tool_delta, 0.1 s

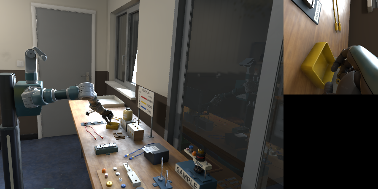R -231 593 1619, 57 82 -7, 10 1 99, 13, tips 17 28 106, 17 66 108, 7 44 75, -10 40 66, -22 39 59. Base. Camera 653, 1 20 98, 100 -5 0

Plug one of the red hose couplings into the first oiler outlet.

R506500508500500500501t500500500i500500500m500500500r500500500l501500499 B500500500
